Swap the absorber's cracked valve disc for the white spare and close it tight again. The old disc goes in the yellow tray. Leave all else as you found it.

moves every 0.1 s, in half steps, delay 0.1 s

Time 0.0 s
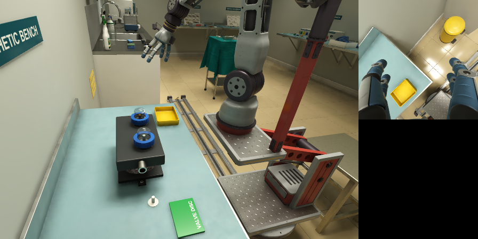C530 R476562505458591505549518585126t518426647i518574647m482574647r482426647e565460447

hold
B500505503
B500516512
B500532523
B501547533
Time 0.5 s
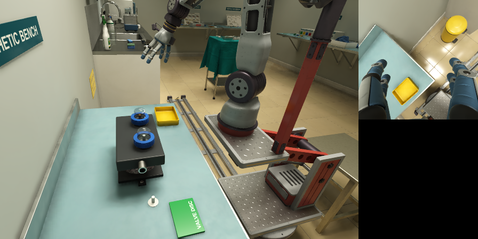C530 R476562498458591504548518586126t518426647i518574647m482574647r482426647e566460444

B502556540
B503559543
B505557541
B506549535
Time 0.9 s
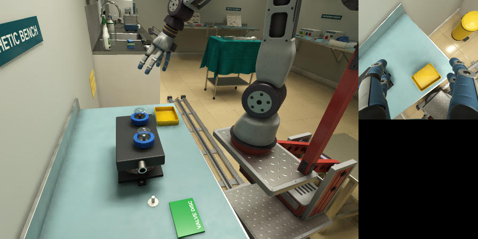C530 R479562456458591500537518591126t518426647i518574647m482574647r482426647e574460415

B505536526
B503519514
hold
hold
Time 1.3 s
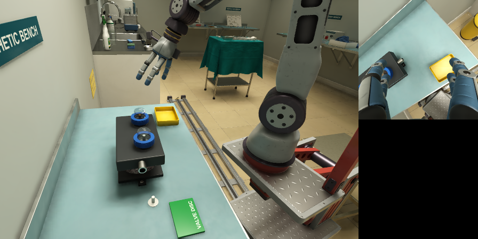C530 R481562432458591497531517593126t518426647i518574647m482574647r482426647e581460393

hold
hold
hold
R497498477499504502500t500502500i500499500m500499500r500501500
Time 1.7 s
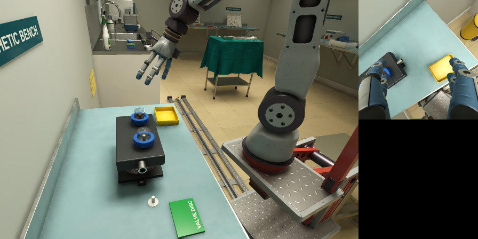C530 R481562433458591497532518593126t518426647i518574647m482574647r482426647e580460393

R491496450497508503500t500505500i500495500m500495500r500505500
R486496422495512502500t500508500i500492500m500492500r500508500
R484498408493516497500t500510500i500490500m500490500r500510500
R484498401493520486500t500510500i500490500m500490500r500510500
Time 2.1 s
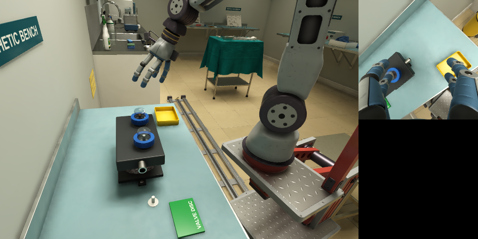C530 R479561421457590498538520590117t518433647i518567647m482567647r482433647e583460391

R484500408493520475500t500507500i500490500m500490500r500510500
R484502421494518469500t500505500i500490500m500490500r500510500
R487506431496516465500t500505500i500489500m500489500r500511500
R490512439496514463500t500506500i500490500m500490500r500510500
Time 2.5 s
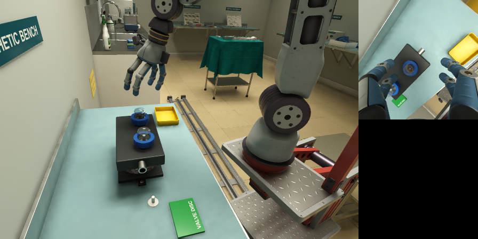C530 R477561403474597499553515584095t518443647i518554647m482554647r482446647e580460390

R493518442497512466500t500507500i500496500m500496500r500504500
R494522454499510471500t500508500i500497500m500497500r500503500
R496522463499506478500t500501500i500493500m500493500r500506500
R500514480t500512500i500474497m500474497r500526497
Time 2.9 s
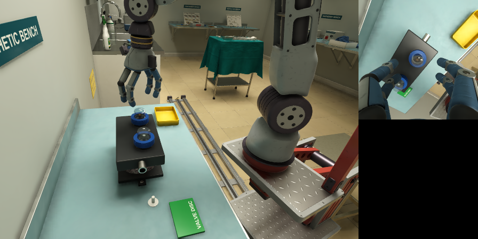C530 R477565392497600501561502579079t518452647i518547647m482547647r482453647e566462390

R501504494500502496500t500499500i500500499m500500499r500500499
Rt500501499i500508500m500508500r500493500
Ri500513501m500513501
hold
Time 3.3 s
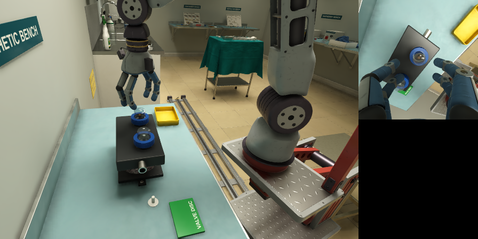C530 R477567390500600501562499578072t518454647i518543647m482543647r482458647e562463389

R500500500
R499510502t500504500i500496500m500496500r500504500
R498526504t500506501r500505500
R495542507i500495500m500495500r500505500
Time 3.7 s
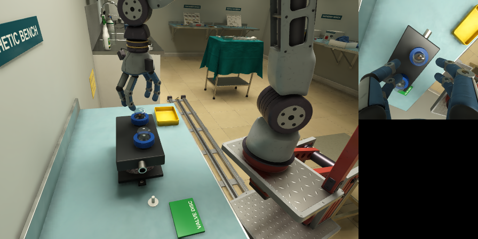C530 R477568391500600500562500578071t518457646i518544647m482544647r482457647e562463389

R495550507500502500500t500505500i500495500m500495500r500505500
R495550507i500495500m500495500r500504500
R496544505t500509498i500488498m500488498r500513498
R499538502t500501500i500499500m500499500r500501500
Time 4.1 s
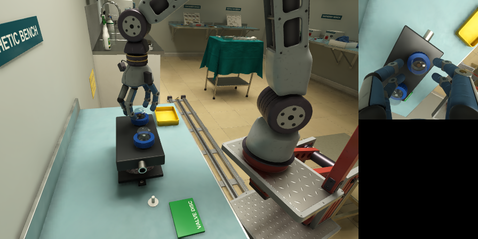C530 R476578392500600500563500578058t518463647i518537647m482537647r482463647e557464390

R500532500i500501500m500501500r500499500
R500522500
R500512500
hold
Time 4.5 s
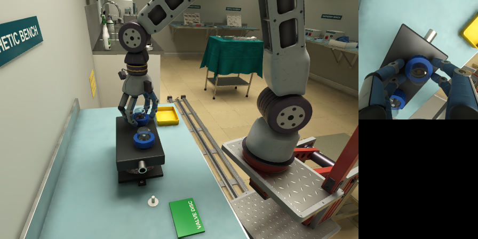C530 R476584392500600500563499578056t518464647i518536646m482536646r482464646e553466390

hold
Rt500504500i500497500m500497500r500503500
Rt500505500i500495500m500495500r500505500
Rt500505500
Rt500505500i500495500m500495500r500505500
Rt500505500i500501500m500495500r500505500
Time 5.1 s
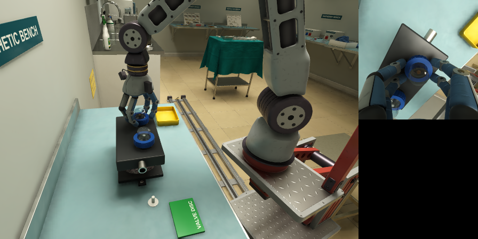C530 R476584392500600501563500578049t518468647i518533647m482532647r482468646e553466390

Rt500500499m500495500r500505500
Rt500502500i500498500m500499500r500501500
Rt500515496i500478495m500479494r500519495
Rt500529489i500460484m500461483r500537484
Rt500537483i500450474m500451473r500548474
Rr500546474
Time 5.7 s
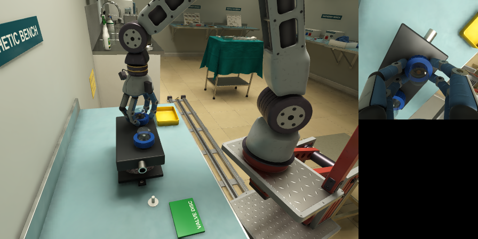C530 R476584392500600500563500578043t519471646i518531646m482528646r482474646e553466390

Rr500544475
Rm500454475
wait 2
R499498502500486500500
R499500502500470500500
R498500504500450500500
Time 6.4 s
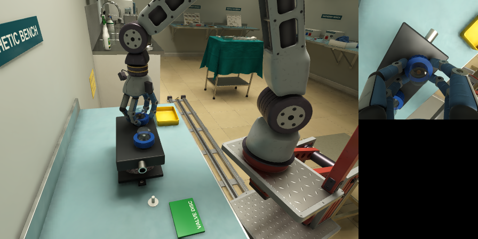C530 R476584392500600501558499582043t520472646i518531646m482527646r482475646e553466390

R497498503498430499500
R497498501498410499500
R497498501500396500500
R496498500500390500500
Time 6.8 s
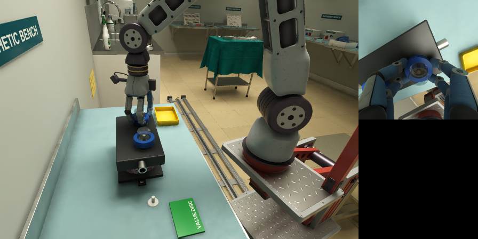C530 R476584392500600500509500600043t520472646i518531646m482527646r482475645e553466390

R496498500500388500500
R496498500500388500500
R495498498500388500500
R495498498500388500500
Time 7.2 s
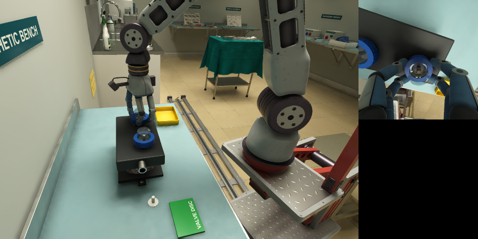C530 R476584393500600500436500577043t520472646i518531646m482527646r482475645e553466390

R495498496500388500500
R495498496500390500500
R496498494501390498500
R498498495501388498500
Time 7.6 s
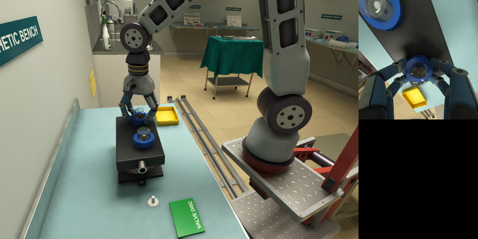C530 R476584393499600500400499509043t520472646i518531646m482527646r482475645e553466390

R499498493501388498500
R501498494498388499500
R501498494499388497500
R503498493501390498500t498535484i501451474m501454475r501544476
